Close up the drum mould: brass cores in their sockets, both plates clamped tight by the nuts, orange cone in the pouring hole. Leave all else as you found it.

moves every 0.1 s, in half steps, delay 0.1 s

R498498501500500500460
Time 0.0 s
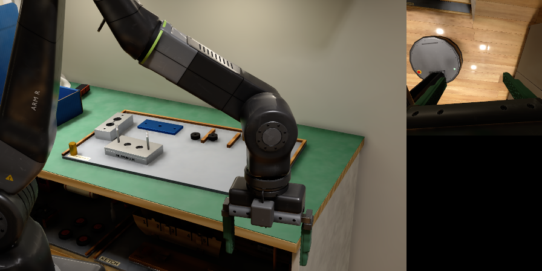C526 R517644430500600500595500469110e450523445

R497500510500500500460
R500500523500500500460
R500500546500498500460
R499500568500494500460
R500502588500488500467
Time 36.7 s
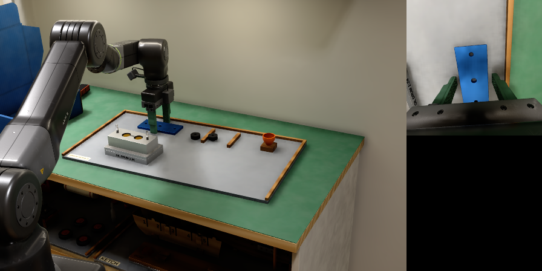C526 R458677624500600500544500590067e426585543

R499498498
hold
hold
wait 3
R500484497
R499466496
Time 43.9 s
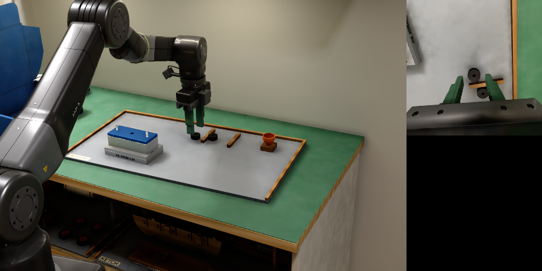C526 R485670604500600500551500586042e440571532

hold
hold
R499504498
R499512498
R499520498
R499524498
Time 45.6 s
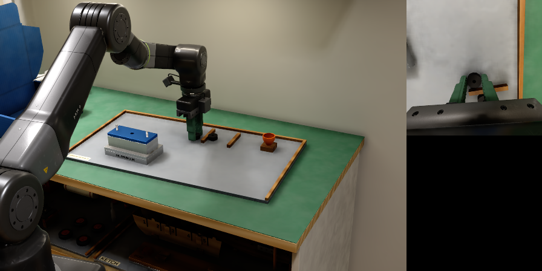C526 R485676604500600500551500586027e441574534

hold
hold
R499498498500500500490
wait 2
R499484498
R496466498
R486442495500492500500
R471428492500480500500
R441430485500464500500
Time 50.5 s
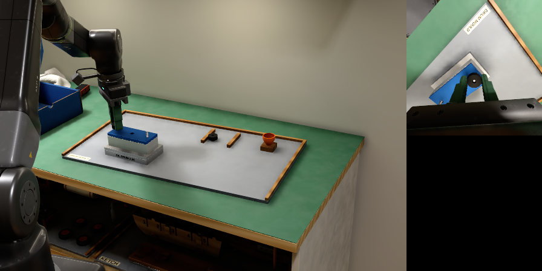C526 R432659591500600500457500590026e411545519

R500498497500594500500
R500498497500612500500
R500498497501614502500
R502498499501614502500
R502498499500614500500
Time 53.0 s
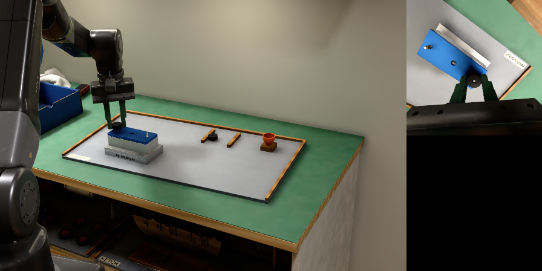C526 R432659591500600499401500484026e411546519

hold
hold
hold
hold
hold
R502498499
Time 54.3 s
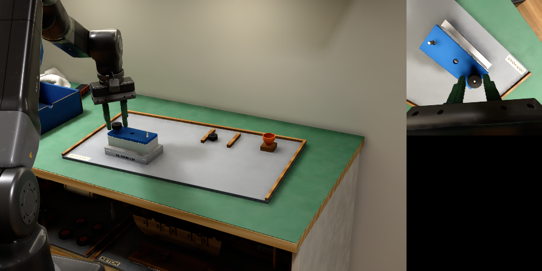C526 R432659591500600500409500458033e411545519

R500498497500388500500
R500498497500390500500
R502498499500390500500
R500498500500390500500
R500500497500390500500
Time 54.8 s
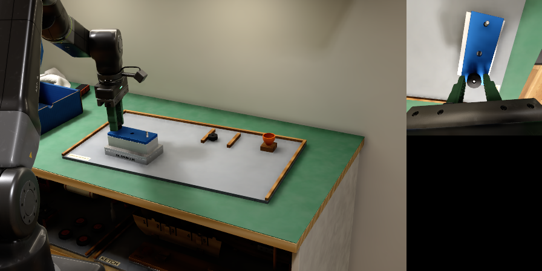C526 R432659591500600500488500401033e411545519

R500500497500390500500
R500498497500388500500
R499498498500388500500
R499498498500390500500
R500498497502390499500
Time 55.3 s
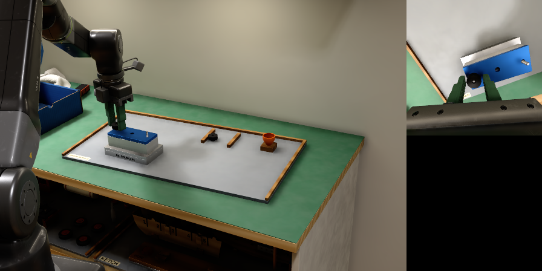C526 R432659591500600500578500438033e411545519

R502498499502390499500
R502498499500390500500
R500500497500390500500
R500500497500390500500
R499498498500390500500
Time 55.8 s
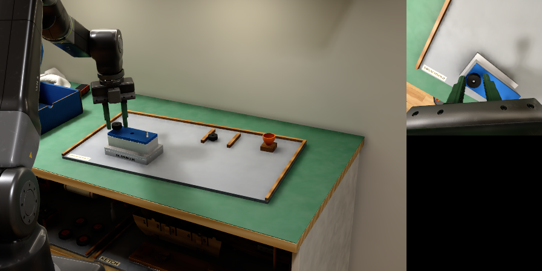C526 R432660591500600500594500533033e411545519

R500498500500390500500
R500498497502388499500
R500498497502388499500
R500498497500390500500
R500498500500390500500
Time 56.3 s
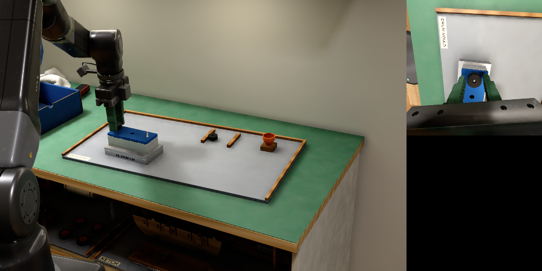C526 R432659591500600500521500598033e411545519

R502498499502390499500
R500498497502398499500
R500498497500434500500
hold
hold
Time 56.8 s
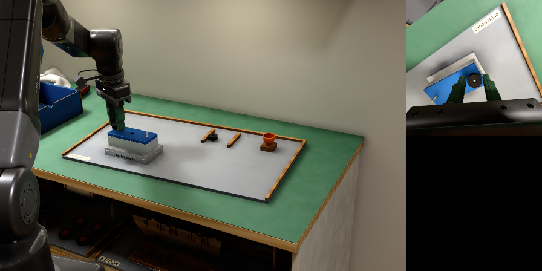C526 R432659591500600500438500579033e411545519

R499498498500500500488
hold
hold
R500500497
hold
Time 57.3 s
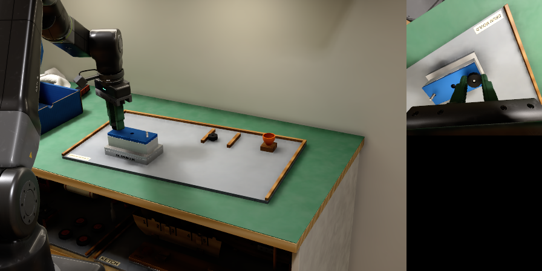C526 R432659591500600500437500577026e411545519

hold
R500500497500546500495
R500500497500592500500
R500500497500610500500
R500500497500610500500
R500500497500610500500
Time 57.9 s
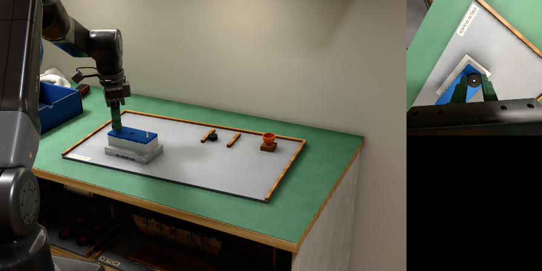C526 R432659591500600500474500597026e411545519

R500500497500606500500
R500500497500580500500
R499500498500554500500
R500500500500540500500
R500500500500536500500
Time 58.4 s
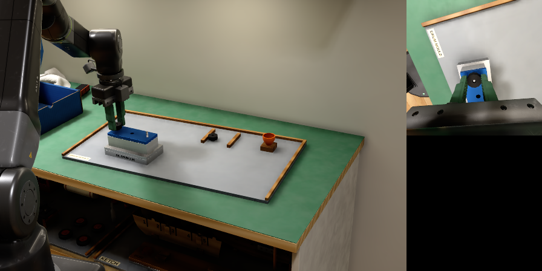C526 R432659591500600500560500580025e411545519

R502500499501536502500
R502500499501542502500
R502500499500566500500
R500500500500592500500
R500500500500608500500
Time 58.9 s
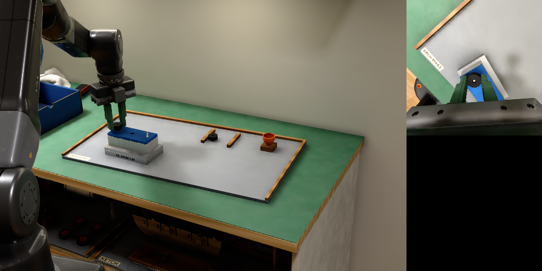C526 R432659591500600500588500548025e411545519

R500500500500610500500
R502500499500610500500
R502500499500610500500
R502500499500612500500
R502500499500612500500
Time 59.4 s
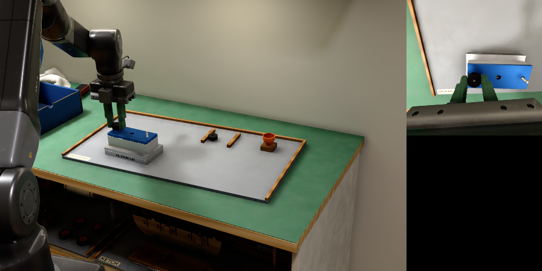C526 R432659591500600500588500452025e411545519

R502500499500610500500
R502500499500610500500
R502500499500612500500
R503500498500606500500
R503500498500580500500
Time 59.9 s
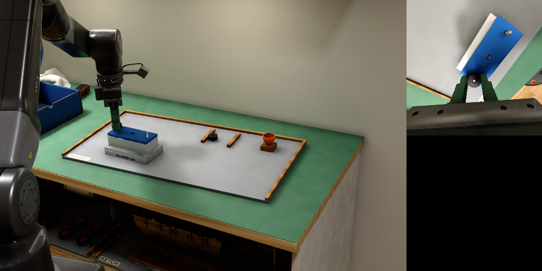C526 R432659591500600500505500400025e411546519

R503500498500554500500
R503500498500540500500
R503500498500536500500
R503500498500536500500
R503500498500542500500
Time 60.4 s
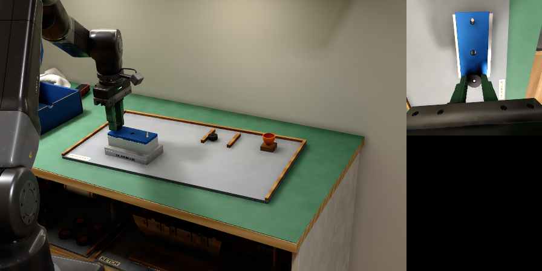C526 R432659591500600500453500412025e411546519

R503500498500566500500
R503500498500594500500
R502500496500608500500
R502500496500602500510
R502500496500566500509
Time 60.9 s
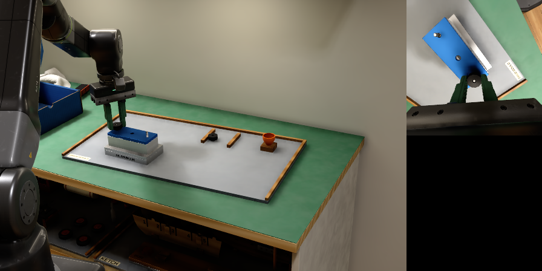C526 R432659591500600500408500461025e411545519

hold
R502500499500504500500
hold
hold
hold
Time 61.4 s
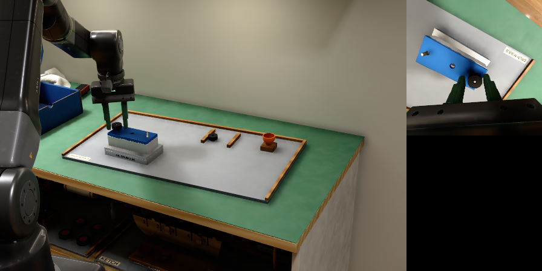C526 R432660591500600500401500490034e411546520

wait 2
R500498497500454500500
R500498497500408500500
R499498498500388500500
R499498498502386499500
R500498497502386499500
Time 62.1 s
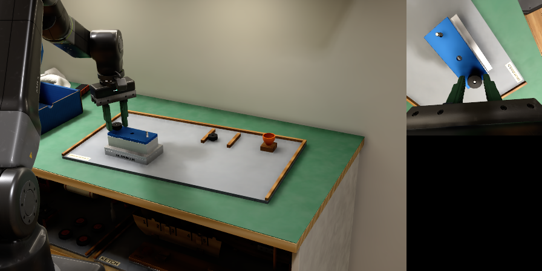C526 R432660591500600500420500440034e411546520

R500498497500388500500
R502498499500388500500
R500500500500388500500
R500498497500386500500
R500498497500386500500
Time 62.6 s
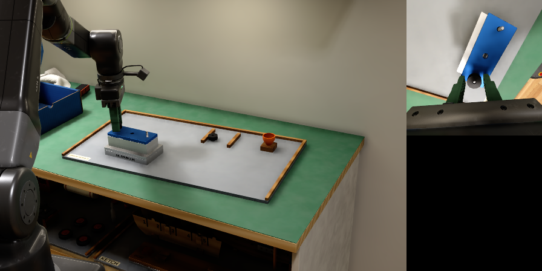C526 R432660591500600500510500401034e411546519

R500498497500388500500
R499498498500388500500
R499498498500386500500
R500498497500386500500
R500500497502388499500
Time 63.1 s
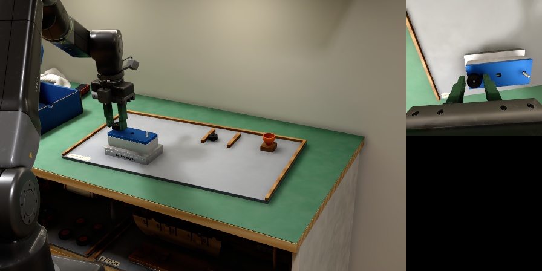C526 R432660591500600500591500459034e411546519

R502500499502388499500
R500498500500386500500
R500498497500386500500
R500498497500388500500
R500498497502388499500
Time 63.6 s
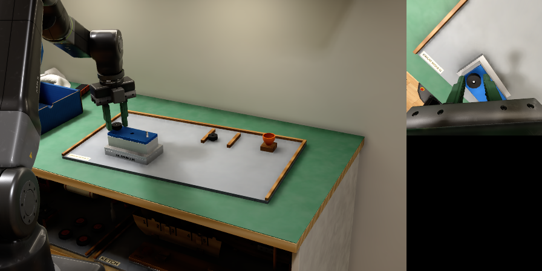C526 R432660591500600500582500558034e411546519

R500498500502386499500
R499498498500386500500
R500498497500388500500
R500500497502388499500
R500498497502386499500
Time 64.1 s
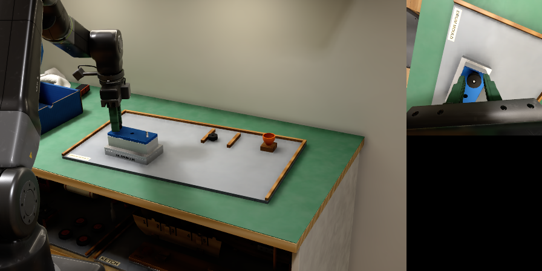C526 R432660591500600500502500600034e411546519

R499498498500394500500
R502498499500434500500
R502500499500476500500
hold
R499498498500500500487
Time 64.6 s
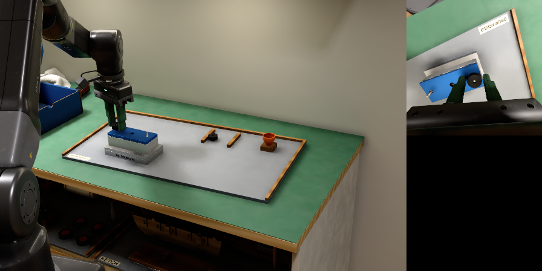C526 R432660591500600500429500570034e411546519

hold
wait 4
R500498497500500500494
hold
hold
R500498497500546500500
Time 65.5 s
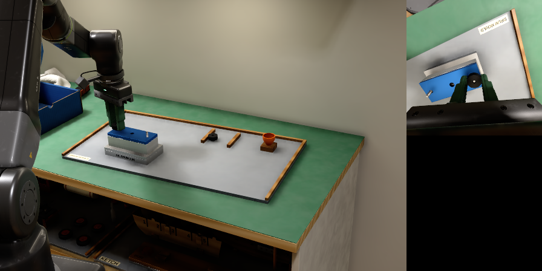C526 R432660591500600500429500570026e411546519

R500498497500592500500
R500498497500612500500
R500498497500612500500
R500498497500612500500
R500498497500612500500
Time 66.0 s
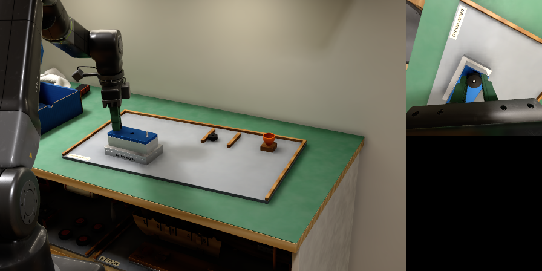C526 R432660591500600500494500600026e411545519

R500498497500614500500
R500498497500614500500
R502498499500614500500
R502498499500612500500
R502500499500612500500
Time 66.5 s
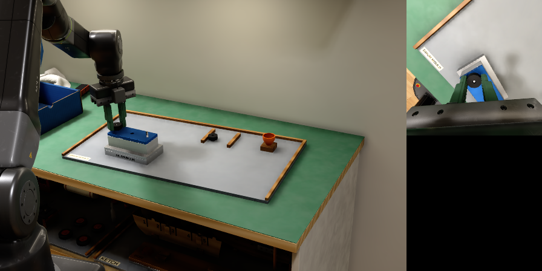C526 R432660591500600500588500547026e411545519

R502500499500614500500
R502500499500614500500
R502500499501612502500
R502500499501612502500
R502500499500614500500
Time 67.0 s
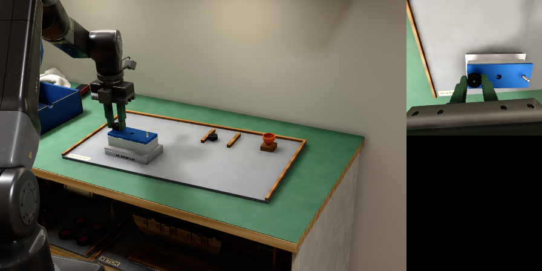C526 R432660591500600500585500448026e411546520

R502500499500614500500
R502500499500612500500
R502500499500612500500
R502500499500614500500
R502500499500614500500
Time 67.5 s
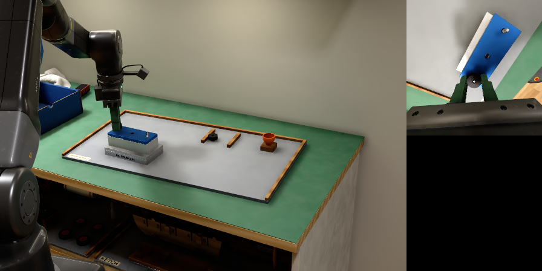C526 R432660591500600500499500400026e411546520

R502500499500614500500
R503500498500612500500
R503500498500612500500
R500500497500614500500
R500500497501606502510
